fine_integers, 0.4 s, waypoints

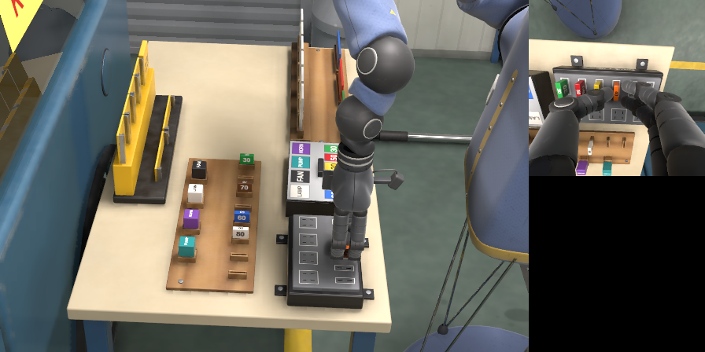R 406 314 73, 1 0 -100, -11 99 0, 12, tips 0 -17 175, 15 17 178, -15 17 178. Camera 387 1488 1067, 11 -80 -59, -99 -16 3
40612,31422,7314,-1792,31293,-5,1204,0,-1741,17506,1517,1683,17807,-1517,1744,17838

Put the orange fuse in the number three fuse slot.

43437,27909,9943,-1788,31292,50,1517,0,-1922,17670,1517,1784,17807,-1517,1758,17833
